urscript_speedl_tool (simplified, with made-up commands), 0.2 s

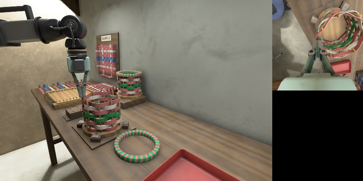R -204 159 508, 1 100 0, 91 -1 41, 0. Base. Camera 327, 0 28 96, 100 0 0

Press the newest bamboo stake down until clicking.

speedl(in_tool([-0.001, 0.001, -0.063, 0.00, 0.00, 0.00]), a=5)
rq_move(255)
set_base([0.000, 0.000, 0.00])
